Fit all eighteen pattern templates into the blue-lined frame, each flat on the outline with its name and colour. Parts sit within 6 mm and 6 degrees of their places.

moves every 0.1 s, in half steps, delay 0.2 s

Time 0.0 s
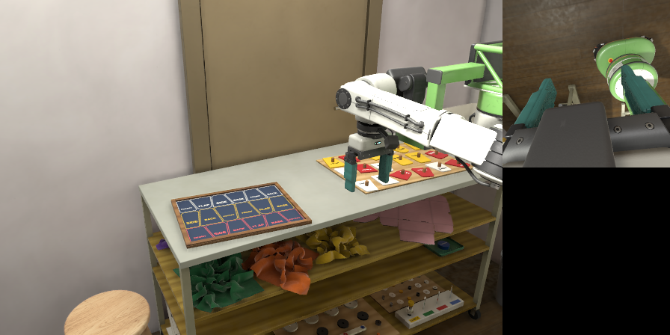C523 R571617495500600500590500543094e610571423

hold
B501500500
B505499500
B510499500
B514498500
B518497499
B523496499
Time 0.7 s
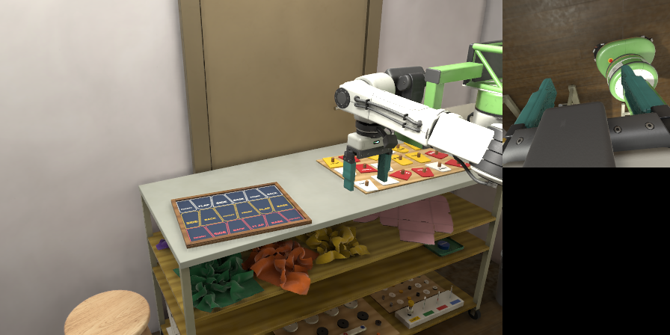C523 R570617497500600500590500543094e609571425

B527496499
B531496500
B534495500
B538495499
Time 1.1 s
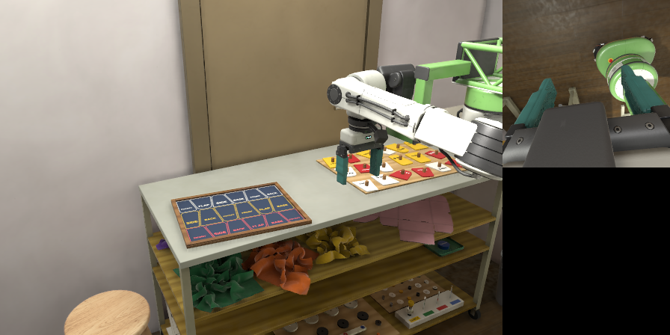C523 R567617507500600500590500543094e606571435

B540494499
B542494499
B544494499
B546493499
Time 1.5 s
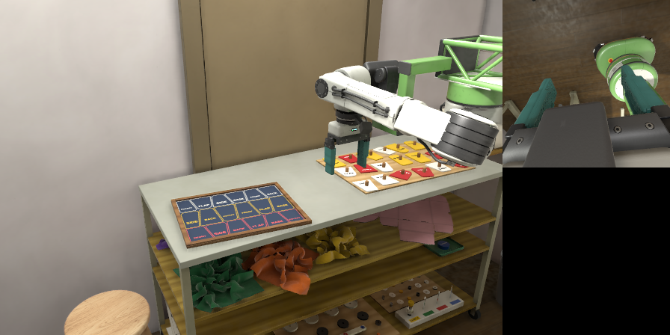C523 R562617523500600500590500543094e601571451

B547493499
B547493498
B547493498
B547493499
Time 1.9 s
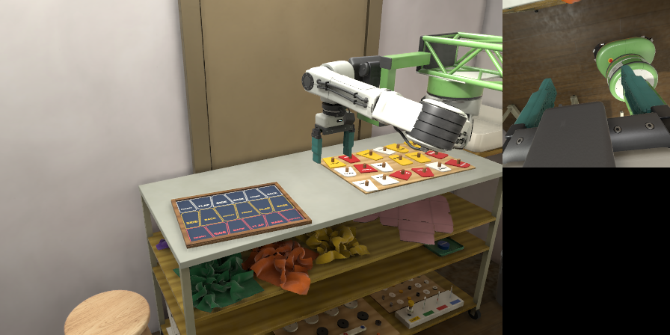C523 R557617543500600500590500543094e595571471

B546494499
B544494499
B542494499
B540494499
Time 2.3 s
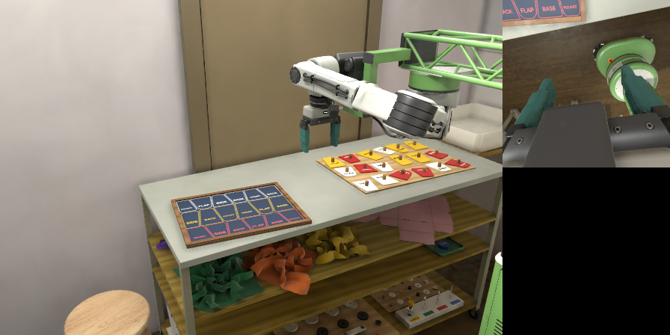C523 R551617564500600500591500542094e589571491

B538495499
B535495499
B531495500
B527496500
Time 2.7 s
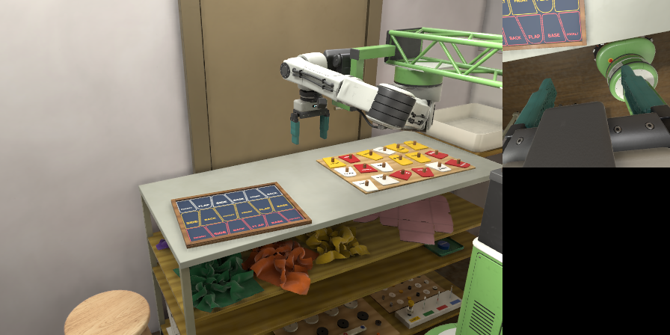C523 R546617581500600500591500542094e584571509

B523497499
B518498499
B514498500
B509498500
